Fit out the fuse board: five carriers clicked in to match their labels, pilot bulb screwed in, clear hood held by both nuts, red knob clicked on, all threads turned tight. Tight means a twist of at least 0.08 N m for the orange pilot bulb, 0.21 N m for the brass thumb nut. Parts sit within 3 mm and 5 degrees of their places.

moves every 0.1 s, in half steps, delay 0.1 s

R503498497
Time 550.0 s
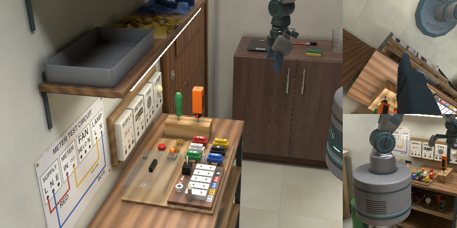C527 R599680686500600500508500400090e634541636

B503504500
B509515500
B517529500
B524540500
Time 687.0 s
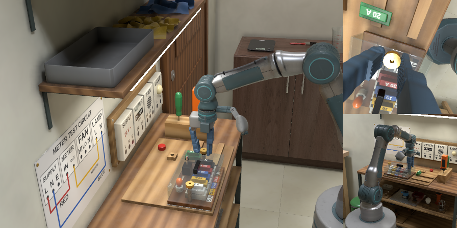C527 R522726604500600500597500474026e608630578

R494496489500620503500
R492496490500620503500
R491496492500620503500
R491496495500620500500
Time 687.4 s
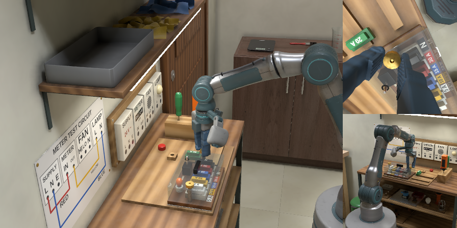C527 R520726602500600500534500406026e607631577

R491496498500620500500
R493496499501620501500
R493496502501620501500
R494496503501622501500
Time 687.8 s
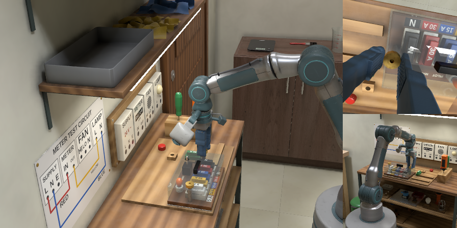C527 R517726602501600499452500412026e605632578

R496496504500622500500
R497496506500620500500
R500496506500620500500
R502496507500620500500
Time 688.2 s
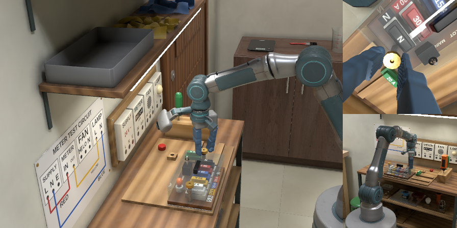C527 R516726605500600499402500479026e603633579

R505496507500620500500
R506496505501620499500
R509496502501622499500
R510496501500622500500
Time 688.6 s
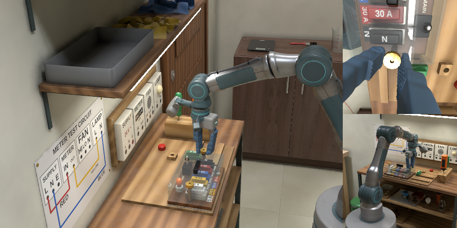C527 R517726607500600499420500560026e603633580

R511496499500620500500
R513496498500612500500
R507496495500574500500
hold
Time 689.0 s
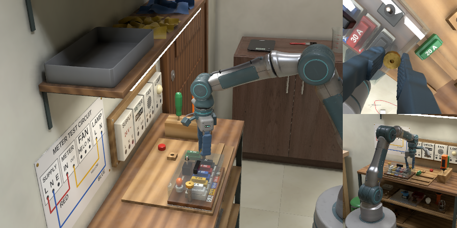C527 R519726608500600500491500600026e605632580

R498496496
R498496496500500500500
hold
R498496496500500500510
R498496496500500500508
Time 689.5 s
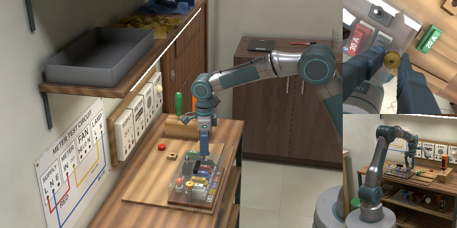C527 R520726608500600500505500600026e605632580

hold
hold
R501496496499496501500
R499496499499482501500
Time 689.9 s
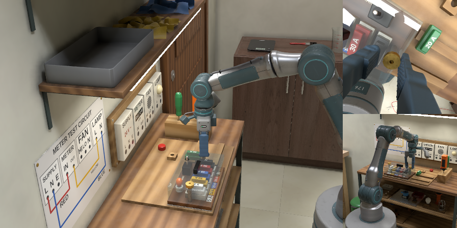C527 R519726608500600500505500600034e605632580

R494496500500460500500
R490496499500426500500
R488498495500394500500
R487496491499378501500
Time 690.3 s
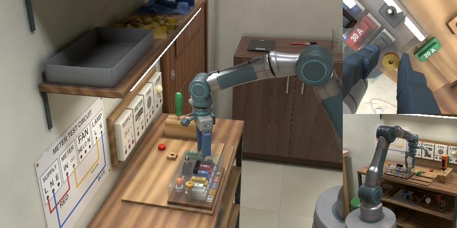C527 R518726609501600500477500597034e604632580

R488496486499376501500
R492498485499376501500
R496498483501376501500
R500498482500378503500
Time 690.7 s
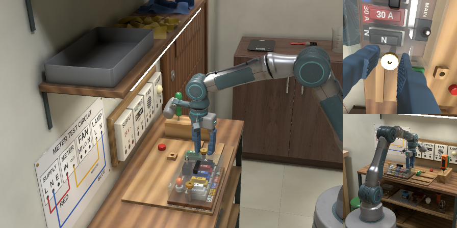C527 R515726606501600499406501534034e602633580

R502496480499378501500
R506496481500376500500
R510496482500376500500
R515498484500376500500
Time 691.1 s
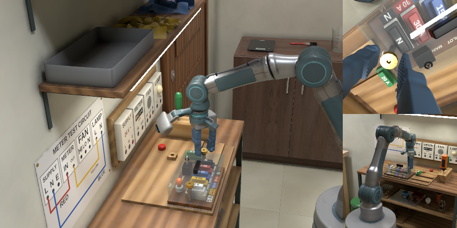C527 R515725603500600500414500449034e603633578

R516496488499378501500
R518498492499378499500
R520498496499376499500
R520498499500376500500
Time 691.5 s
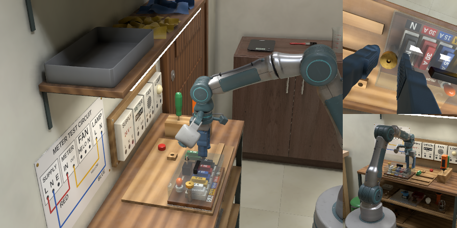C527 R519725601500600500485500401034e606631577

R519496503500376500500
R517496508500376500500
R515498511501378499500
R513498512501378499500
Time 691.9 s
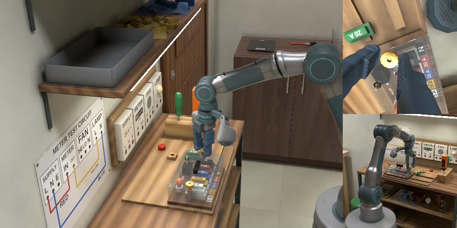C527 R522725602499600499568500426034e608630577

R509498514501382499500
R503498511500412500500
R500498506500448500500
R499498501500476500500
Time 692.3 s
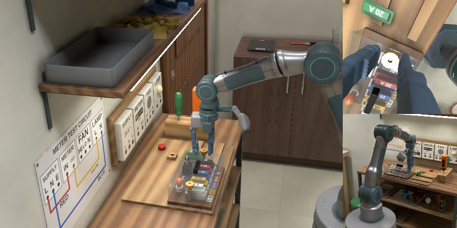C527 R523726604500600499599500489034e609630578

hold
hold
hold
R504496498501502499486
hold
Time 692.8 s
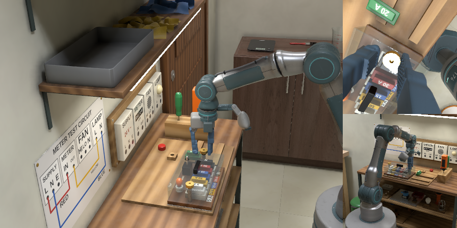C527 R523726605500600499600500496034e609630578

R501498499500500500500
hold
hold
hold
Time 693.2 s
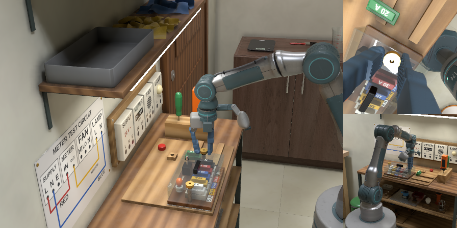C527 R522726605501600499600499496026e608630578

R503498494501526501493
R501498490501572501504
R499498486501606501500
R496498486499618501500
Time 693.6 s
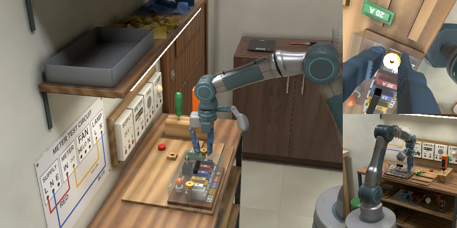C527 R522726604501600500596499474026e608630578

R494498486499620501500
R492498488499620501500
R491498492500620503500
R490498493500620503500
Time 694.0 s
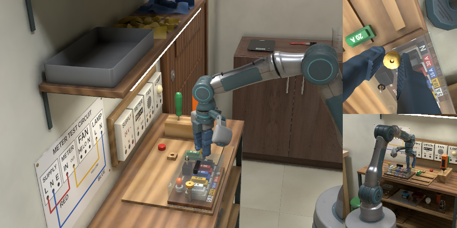C527 R520726602501600500544499410026e607631577

R490498496501620501500
R490498499500620500500
R492498500501622501500
R492498503501622501500
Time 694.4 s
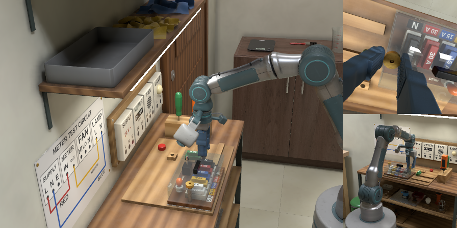C527 R518726602501600499462500408026e605632578

R493498505501620501500
R496498507500620500500
R499498507500622500500
R502498507500622500500
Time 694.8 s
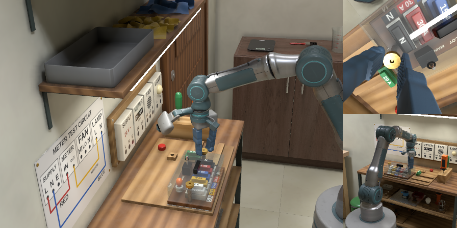C527 R516726604500600499409500458026e603633579

R505498507501620499500
R506498505501620499500
R509498505501620499500
R510498504500622500500
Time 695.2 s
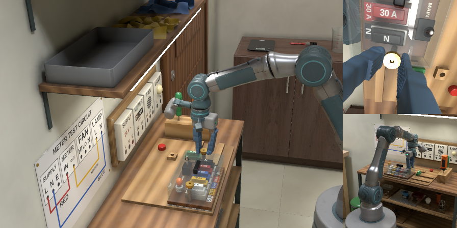C527 R516726607500600499414500551026e603633580

R511498502500622500500
R513498501500620500500
R510498498500594500500
R506498497500550500500
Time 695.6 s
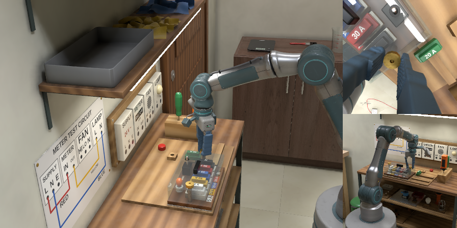C527 R519726608500600500482500598026e605632580

hold
hold
hold
R500498497500500500510
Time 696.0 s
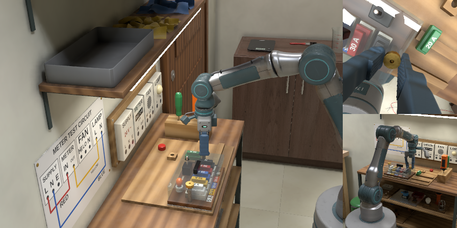C527 R519726608500600500504500600026e606632580

R500498497500500500508
hold
hold
R500496497500490500500
